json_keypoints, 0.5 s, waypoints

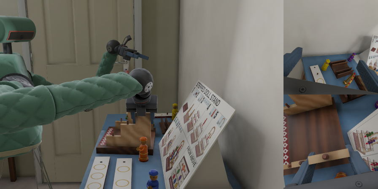R 525 -509 134, 26 49 -83, 88 -48 0, 59. L 750 26 324, 56 -79 -26, -79 -60 15, 110. Camera 119 -1446 468, 38 90 -22, 92 -39 -1
{"right": {"points": [493.5, -567.4, 234.3, 490.7, -490.1, 134.4, 559.7, -527.6, 134.4]}, "left": {"points": [683.1, 120.9, 355.4, 698.7, -12.9, 333.7, 800.8, 65.2, 314.3]}}

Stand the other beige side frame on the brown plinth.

{"right": {"points": [491.7, -565.0, 223.0, 496.5, -491.7, 122.6, 554.1, -522.9, 123.9]}, "left": {"points": [682.9, 121.2, 355.4, 698.5, -12.7, 333.9, 800.6, 65.5, 314.5]}}
